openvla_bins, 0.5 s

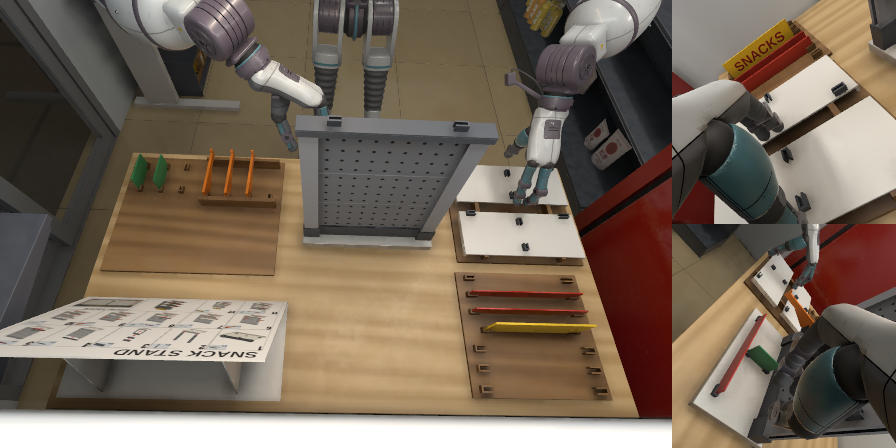R -70 -165 738, -1 74 67, 100 2 0, 17, tips 21 39 153, 30 77 155, 5 76 154. L 438 -119 881, -4 48 88, 2 -88 48, 119, tips 21 12 152, 30 -128 154, 6 -128 154. Base. Camera 1639, 4 -46 -89

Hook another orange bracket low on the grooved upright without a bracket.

46 150 170 127 127 128 36 128 128 128 128 128 128 128 128 128 128 128 128 128 128 128 255 128 128 128 128 128 128 128 128 128 128 128 128
